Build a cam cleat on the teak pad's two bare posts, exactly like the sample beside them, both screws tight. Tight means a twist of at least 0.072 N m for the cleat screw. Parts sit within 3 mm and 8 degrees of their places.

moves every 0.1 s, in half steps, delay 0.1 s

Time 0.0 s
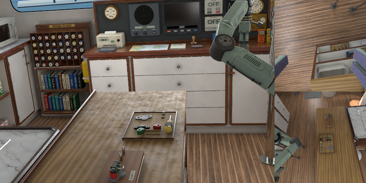C519 R629606713500600500468500405120e586587645

hold
B504500503
B515500512
B529501524
B543501536
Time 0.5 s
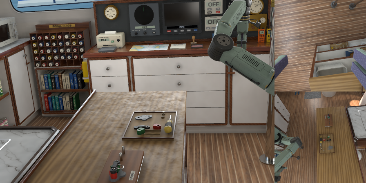C519 R624606712500600500470500405120e583587644

B553502544
B561503550
B562503551
B561503550
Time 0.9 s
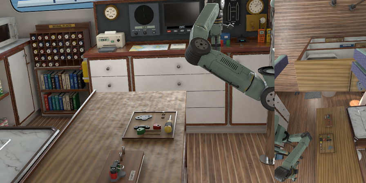C519 R586606706500600500483500401120e558587634

B554502544
B545502537
B533501529
B519501516
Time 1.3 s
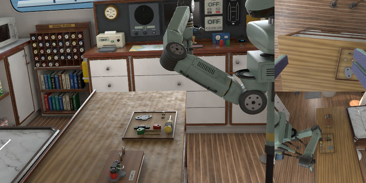C519 R551607695501600500495501400120e530587620

hold
hold
hold
hold
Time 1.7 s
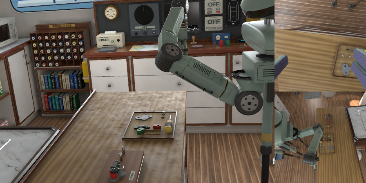C519 R547606693500600500497500400120e525587616

hold
hold
hold
R477518484500500500465
R451536465500498500500
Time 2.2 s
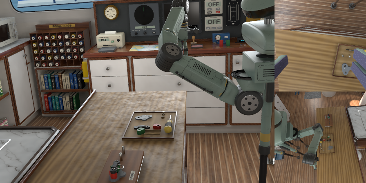C519 R547606693500600500497500400120e525587616

R427552450500494500500
R419558444500490500500e482522413
R414564441500488500500e488520407
R417562440500488500500e488530417
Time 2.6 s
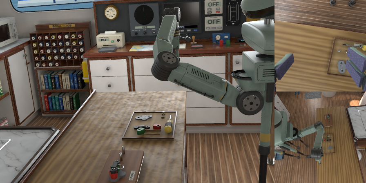C519 R534616684500600501501501400099e520594603

R416564439498486499500e497520419
R413564440497486500500e505512422
R414562438499486502500e504522429
R416564439500486500500
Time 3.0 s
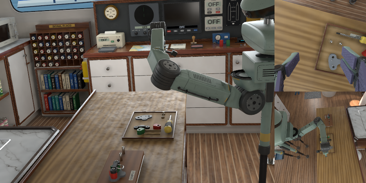C519 R516630671500600500510500401085e520598586

R417568440500486500500
R423568447499490502500e509516447
R445562460499494502500e511504461
R466552475e506508475
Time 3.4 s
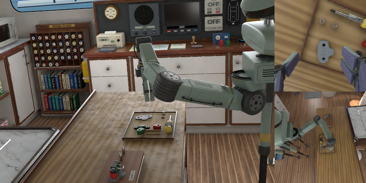C519 R499644658501600500519500402085e520605574

R484534488e499514487
hold
hold
hold
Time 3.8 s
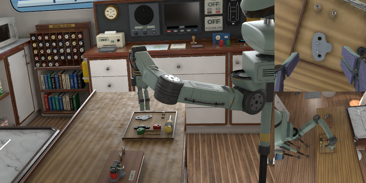C519 R495651655500600500520500402085e521606570

hold
hold
R502520497502500501484
R504542495
R505556494
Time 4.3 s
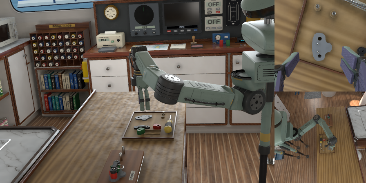C519 R495652655500600500520500402085e521607570

R502552497
R501540498500502500500
R502528501
R500514500
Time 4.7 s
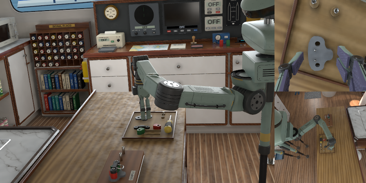C519 R495663654500600500520500402069e520612568

hold
hold
hold
R500500500500500500460
R500500500500500500460
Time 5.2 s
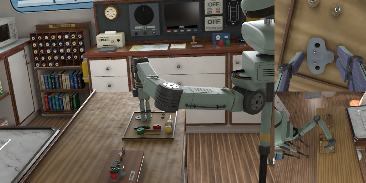C519 R495665654500600500520501402069e520613567

R500500500500500500460
R500500500500500500460
R500500500500500500460
R500500500500500500490
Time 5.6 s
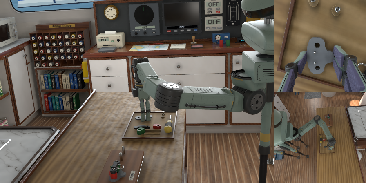C519 R495665654500600500520501402054e520613567

R500500500500500500490
R500500500500500500490
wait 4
R500480500
R501458496
R495436476500496500500
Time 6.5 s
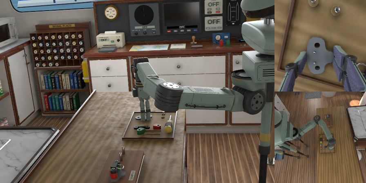C519 R495663654500600501520501402053e520612567

R485432452500492500500
R474450420500480500500
R467476395498466499500
R466494387500452497500
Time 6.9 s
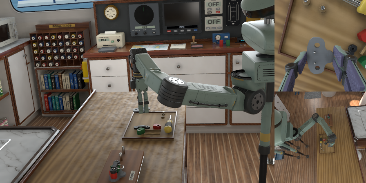C519 R493651644499600501527501404053e525607561

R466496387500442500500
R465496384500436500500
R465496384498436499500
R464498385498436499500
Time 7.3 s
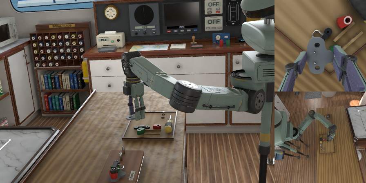C519 R486650620500600501562501422053e535606546

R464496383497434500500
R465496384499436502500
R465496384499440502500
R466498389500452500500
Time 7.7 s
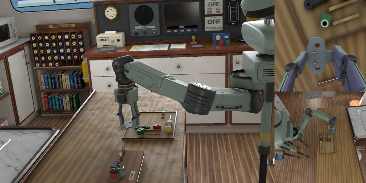C519 R479649595500600501591500459053e545605536

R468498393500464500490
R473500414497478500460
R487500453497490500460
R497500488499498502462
